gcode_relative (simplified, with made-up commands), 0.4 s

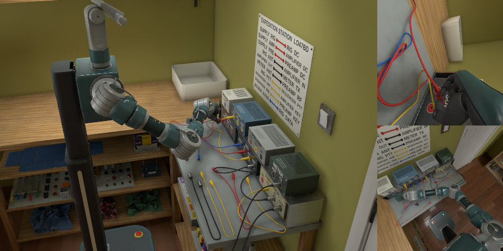R 596 173 78, 64 3 -77, 1 100 5, 3, tips 18 34 107, 18 58 109, 7 45 61, -10 43 55, -22 43 50. Base. Camera 72 -1411 1031, 19 84 -51, 97 -23 -1

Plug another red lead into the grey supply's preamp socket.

G91 G1 X-0.2 Y0.3 Z-1.5 A0.0 B0.0 C0.0 S0.0
M100 (middle) 0.0 0.0 1.3
